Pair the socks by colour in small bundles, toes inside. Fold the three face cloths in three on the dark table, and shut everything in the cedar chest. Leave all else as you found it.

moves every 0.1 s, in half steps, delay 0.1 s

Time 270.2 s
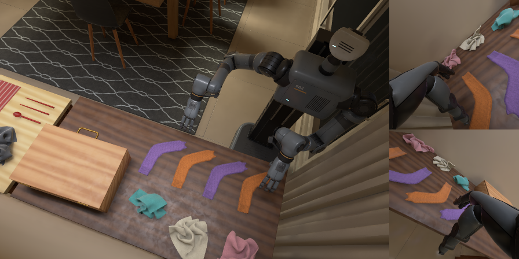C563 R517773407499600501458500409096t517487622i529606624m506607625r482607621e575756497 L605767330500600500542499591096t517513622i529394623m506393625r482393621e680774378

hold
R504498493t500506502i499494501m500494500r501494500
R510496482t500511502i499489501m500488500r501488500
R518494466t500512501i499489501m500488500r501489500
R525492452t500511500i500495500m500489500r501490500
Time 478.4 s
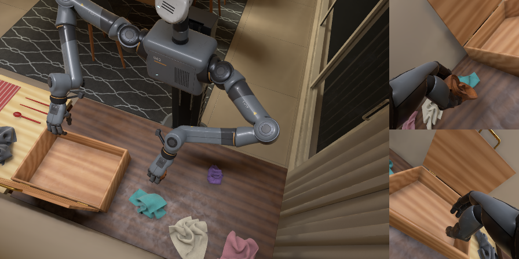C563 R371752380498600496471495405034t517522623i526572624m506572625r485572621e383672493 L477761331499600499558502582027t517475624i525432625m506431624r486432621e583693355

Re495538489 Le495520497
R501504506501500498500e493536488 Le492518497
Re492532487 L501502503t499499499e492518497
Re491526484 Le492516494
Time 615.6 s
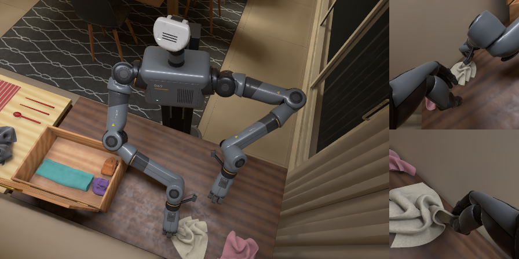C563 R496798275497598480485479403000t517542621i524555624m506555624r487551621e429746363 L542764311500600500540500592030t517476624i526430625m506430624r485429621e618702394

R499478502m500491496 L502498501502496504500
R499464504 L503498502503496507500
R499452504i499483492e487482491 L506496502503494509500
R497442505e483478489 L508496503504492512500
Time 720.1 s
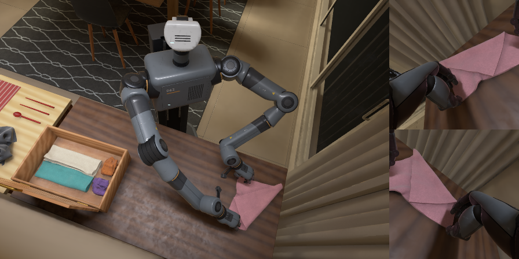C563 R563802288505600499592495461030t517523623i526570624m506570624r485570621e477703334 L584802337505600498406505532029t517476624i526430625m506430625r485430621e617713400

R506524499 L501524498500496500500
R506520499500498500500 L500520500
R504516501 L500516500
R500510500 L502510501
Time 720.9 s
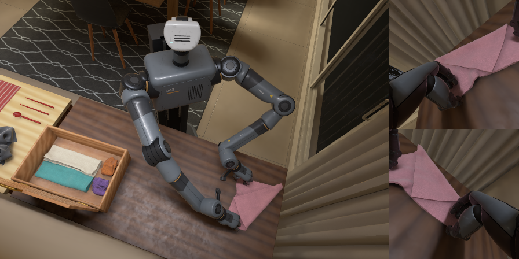C563 R565809288505600498593495464030t517523623i526570624m506570624r485570621e479710335 L585808336505600498405505530030t517476624i526430624m506430624r485430621e615716398

Lt499500500
hold
R501500498t500501500r500497500 Lt500497499i500501500r500504500
R504500498t501507499i500497500m500498500r500495500 Lt501488498i500506499m500503500r500505500
Rt500502500i500499500r500497500 L504506501499500497500t502478494i499511497m500506498
R503502499498500499500t500503500i500499500m500499500r500497500 Lt503471489i499516495m500509497r500503500
Rt501514497i499492498m500496499r500497500 Lt502477491i499514496m500508498r500503500
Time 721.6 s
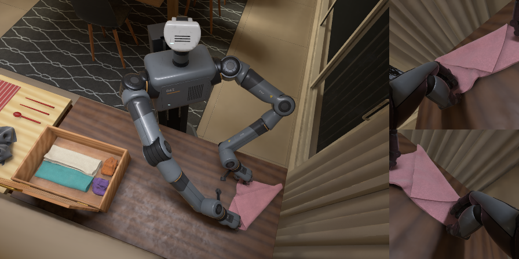C563 R565809287505600498593495464025t517527623i525569624m506568624r486566621e479710335 L585809336506600498405506530008t518461620i525438623m506434623r486434621e615717398

R500500500499500497500t502526491i499485496m500492497 L500502500m500506499r500503500
R501500498t503528489i499484495m500491497r500498500 L500502500500500500500i499512497r500503500
R503502499i499488496m500492498r500497500 L503502499499500497500t502484493i499513496m500506499r500504500
R503502499499500497500t502511495m500495499r500496500 Lt502483492i499514495r500504500
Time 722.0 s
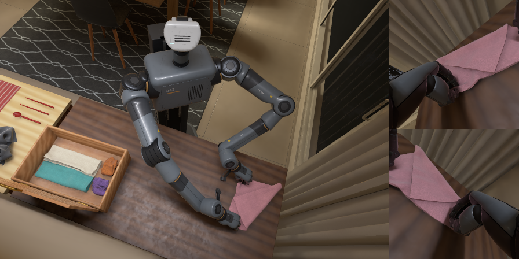C563 R565809287507600497593493464000t518549617i525557622m506560622r486563621e479711335 L585809336506600498405507530001t518457619i525439623m506439622r486438621e615717398

R503500499t502510496i499490497m500496500r500496500 L503502499499500497500t502482492i499515495m500507499r500504500
R501500498499500497500t499487507i500503503m500502503r500495500 L503502499499500497500
R504500498498500496500t499489507m500501503r501494500 L503504499499500497500t502481491m500506498
Rt499492505i500500502m500499502r501494500 L503504499499500497500t502480491i499517494m500507498r500502500
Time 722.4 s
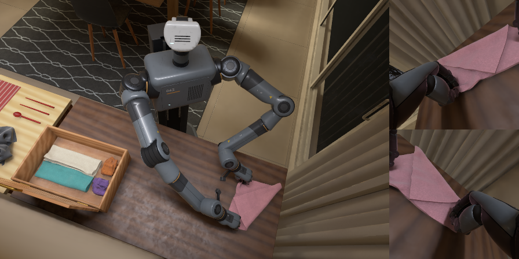C563 R566809287508600497593491464000t518548619i525558623m506557623r486558621e478713335 L586808336508600497405509529000t518457620i525439624m506441623r486442621e615717397

Rt500500502i500496501m500496501r501494500
Rt500503501i499494500m500495500r501494499
R500502500t500503500i499493499m500495500r500495499 Lt502479490i499518493m500507497r500501500
Rt500505500i499493499m500494500
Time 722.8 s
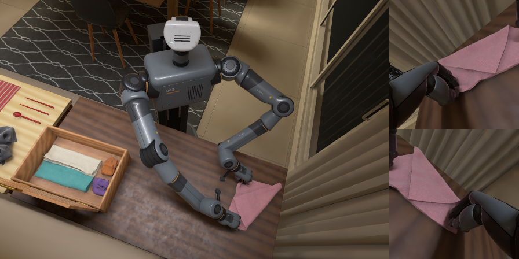C563 R566809287509599496593490464000t517542624i524556625m506554625r487550621e476713335 L586808336510599497405510529000t518457620i525439624m506442624r487444621e614717397

Ri499493499m500495500 Lr500501500
Rt500505499m500498499
R501502498t502518494i499488496m500494497
R500500500t504530487i498482492m500491495
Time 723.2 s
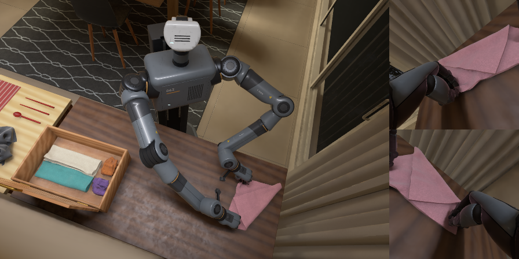C563 R566809287509599496593490464000t517543625i524553626m506550625r487548621e476713335 L586808336510599497405510529000t518457620i525439624m506442624r487445621e614717397

R500496500t504526489i499485493m500493496r500501501
R500490500t502509495i500495497m500502499r499507501
R500488500501500503500t501499499i500499499m500502499r500505500
R498490499502500504500t501490499i501508500m500507499r499506499
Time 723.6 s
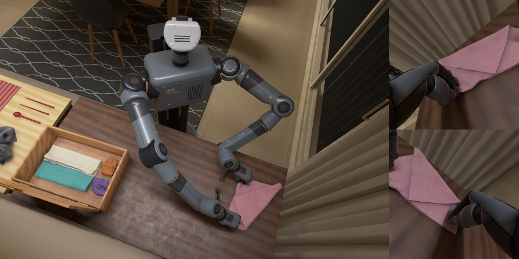C563 R566807287509599496593490464000t516545624i524553625m506551625r487550621e476712334 L586808336510599497405510529000t518457620i525439624m506442624r487445621e614717397

R497494501502500504500t500494500i500501499m500503500r500503500
R494496501502500504500t500490501i501506500m500508501r499508500
R494498501502500504500t500488501i501509500m500511501r499512500
R497500501t500486500i501513500m500513500r499509500
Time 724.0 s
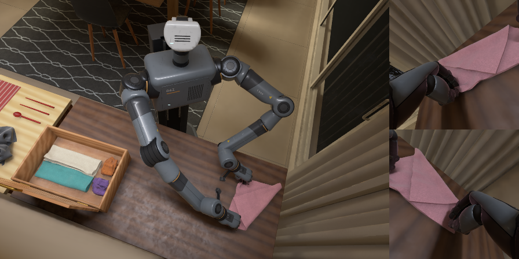C563 R565806287506600498593493464007t517535624i525559625m506559625r486559621e478707335 L586808336510599497405510529000t518456620i525439624m506442624r487445621e614717397

R499500502r499509500
hold
hold
hold
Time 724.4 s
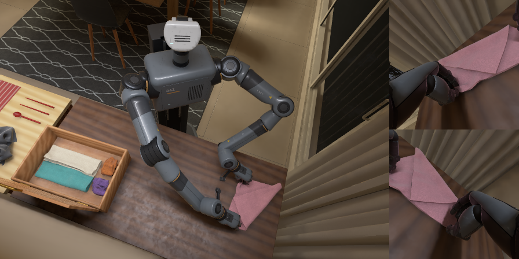C563 R564806287506600498593494464030t517524623i526570625m506570624r485570621e478707334 L586808336510599497405510529000t518456620i525439624m506442624r487445621e614717397

hold
hold
hold
R503502499
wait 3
R501506498
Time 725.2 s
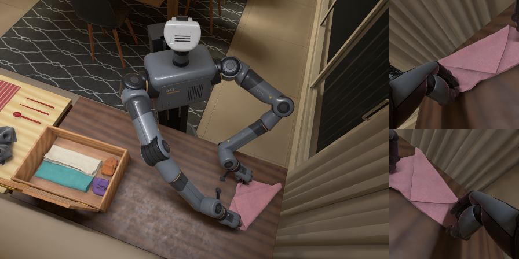C563 R565806288506600498593494464030t517524623i526570625m506570624r485570621e478707335 L586808336510599497405510529000t518456620i525439624m506442624r487445621e614717397

R501510498
R501516498
R501518498498500499500
R503518499
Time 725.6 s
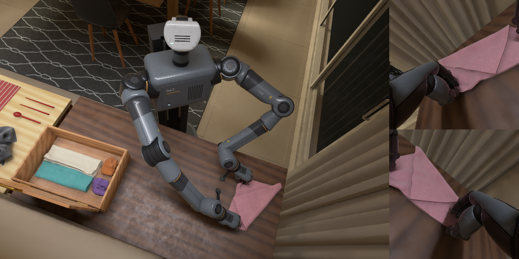C563 R565809287506600498593494464030t517524623i526570625m506570624r485570621e478710335 L586808336510599497405510529000t518456620i525439624m506442624r487445621e614717397

R502510497
R500508500
hold
hold
R503508499t500502500i500499500r500496500
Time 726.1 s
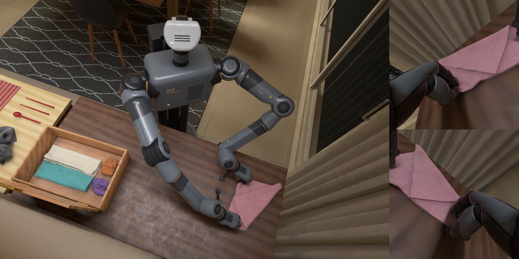C563 R565809287506600497593493464030t517523623i526570625m506570624r485570621e479711335 L586808336510599497405510529000t518456620i525439624m506442624r487445621e614717397

R503508499499500497500t501509499i500495499m500498500r501495500
R503508499t502519496i499490498m500495499
R503508499t503529490i499484495m500492497r500497500
Rt503527489i499485495m500491497r500497500
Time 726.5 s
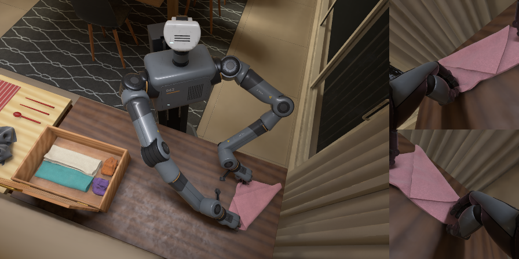C563 R565810287507600497593492464013t518536621i525563623m506566624r486565621e478713335 L586808336510599497405510529000t518456620i525439624m506442624r487445621e614717397

R503504499t502517493i499489496m500493498r500496500
R503502499499500497500i499489496m500495499
Rt502515493i499487496m500495499r500497500
R502504497499500497500t502516493i499486496m500495499r500497500
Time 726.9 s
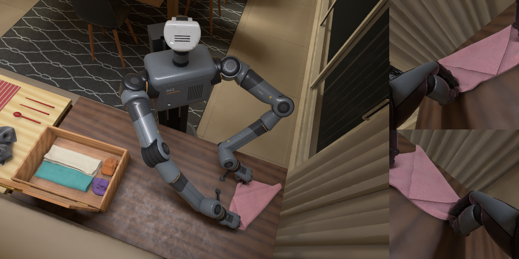C563 R566810287508600497593491464000t518544619i525560623m506560622r486561621e478713335 L586808336510599497405510529000t518456620i525439624m506442624r487445621e614717397

Ri499485495m500494499r500497500
R502504497498500496500t502517492i499485495r500497500
Rt502518491i499484494m500494498r500497500
R501504498m500494498
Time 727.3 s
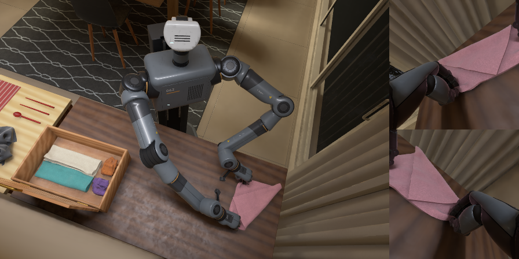C563 R566810287511599496593489464000t518544619i525560623m506558623r486558621e476715335 L586808336510599497405510529000t518456620i525439624m506442624r487445621e614717397

Ri499484494
Rt503519491m500494498r500499500
Ri499484494
Ri499483494m500494498r500499500
Rt503520491m500493498
R501504498500500500500r500499500
R501496498t503521490i499482493m500493497r500499500 L503496499500502500500
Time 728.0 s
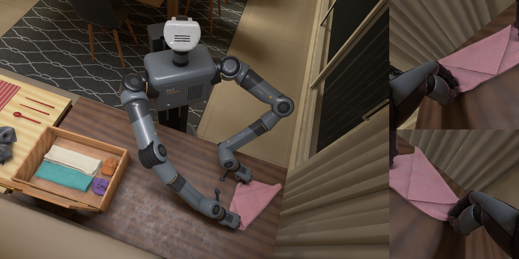C563 R567810287511599496592488464000t518544620i525559624m506557623r487555621e475716335 L586808336510599497405510529000t518456620i525439624m506442624r487445621e614717397

R503488499r500498500 L504488498500504500500
R504474498t503521490m500492497 L507476497499506497500
R504460498498502499500 L507464497499508497500t502479490i498519493m500508497
R502450497499504497500t503522490 L506454499499508497500e510468509
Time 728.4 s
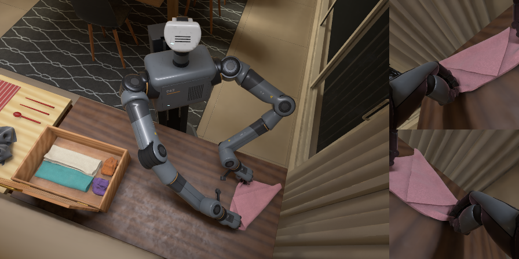C563 R567806286511599495592488464000t518544620i525559625m506557624r487553621e474711333 L587805335511599496406512532000t518456620i525439624m506442624r487445621e616714399

R503448499501504498500t503522489i498481492r500499500 L504452498499510497500r500501500e510464509
R501446496498504499500 L505450496498510496500t502478489i498520492
R499448497498504499500i498480492m500491496 L507450497498508496500m500508496
R497448498499504497500 L504450498499506497500
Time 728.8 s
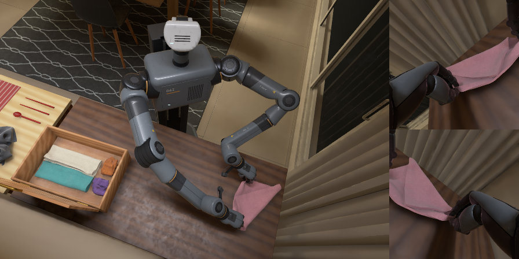C563 R568796286512599494591486461000t517544621i525560625m506557624r487552621e473704332 L588795335513599495409514538000t518456621i525439625m506442624r487446621e618709401

R492448497499504497500 L503448495499506497500
R489448498499506497500t503523489 L503448495498506496500
R489446495499506494500 L502448494498506496500e505470511
R488448497499506494500 L501448491498506496500e504468508
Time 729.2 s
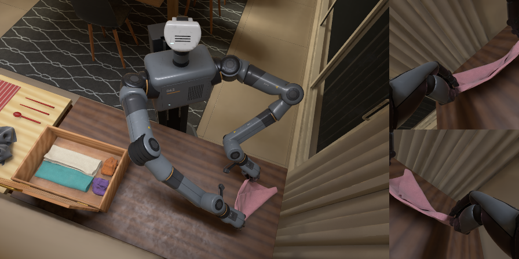C563 R566783285515599493589484457000t517544621i525559625m506557624r487552621e467694331 L589783334515599492411517543000t518456621i525439625m506442624r487446621e620702405

R485450494499506497500i498479492r500499500 L501448491498506496500
R485450494499506497500 L498450492498506496500
R485452494498508496500t504523488i498479491m500490496 L498450492499508497500r500501500
R482452495497508498500t504524488r500499500 L497450491499508497500
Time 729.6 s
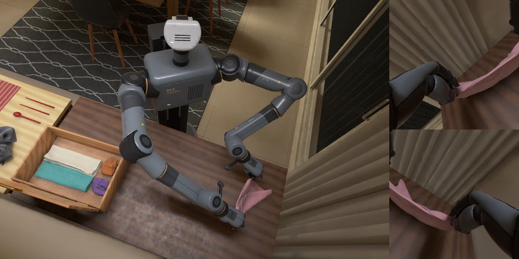C563 R564773283517598491587481454000t517544621i525559625m506557624r487551621e463688331 L589773332517598490413520546000t518456621i525439625m506442624r487446621e621697406

R480452494498508499500 L494452491499508497500
R479452495501510498500i498479491e485456512 L493452488499508497500
R475454495499512497500e481456514 L493454488499510497500e499476509
R472452495498512499500e477458513 L493452486497512498500e498472511
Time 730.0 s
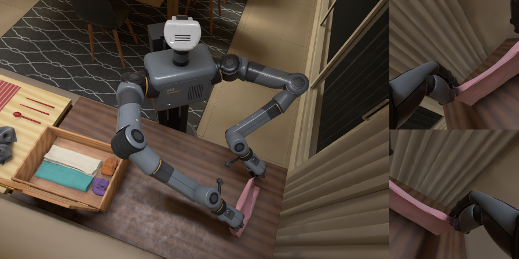C563 R560763282518598489583479448000t517544621i525559625m506556625r487551621e458680332 L588762330518598489417521551000t518456621i525439625m506442624r487447621e621693408

R467450495498512499500e476458515 L490450483498512499500
R466452496498512499500e474458516 L488454482498514499500
R465456495500514500500 L487454479498514499500
R463460494500514500500 L488458478498514499500
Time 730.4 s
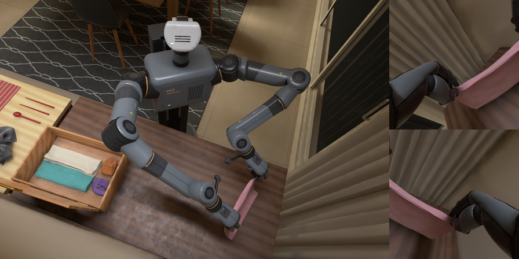C563 R552751281519597485577476440000t517544621i525559625m506556625r487551621e451669336 L586751325518597486423523560000t518456621i525439625m506442624r487447621e621687410

R462462496500514500500 L487462477498516499500
R460468495500516500500 L487468477498516499500
R462472496500516500500m500490495 L485472476500516500500
R462478496500516500500 L485476476500516500500
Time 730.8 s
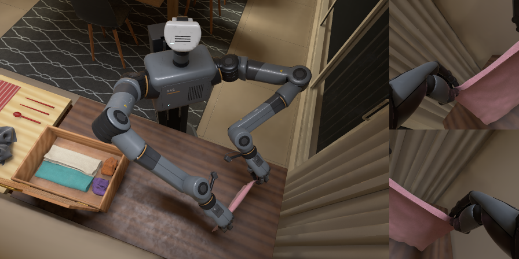C563 R544743279517597483569476432000t517544621i525559625m506556625r487551621e445662340 L583743320517597483431524568000t518456621i525439625m506442624r487447621e620685410

R462480496500516500500e466494508 L485480473500516500500
R462482496500516500500e461502505 L483482472500516500500
R459484496500518500500e462504506 L481482470500518500500
R459486496500518500500e462506506 L481482468498518499500
